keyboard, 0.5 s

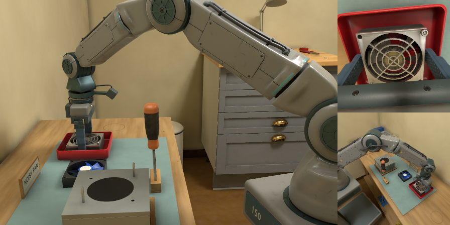R -243 370 888, 0 100 1, 7 1 -100, 100. Camera 408, 0 30 95, 100 0 0

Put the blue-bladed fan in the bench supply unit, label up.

> d5 r37 s18 z10
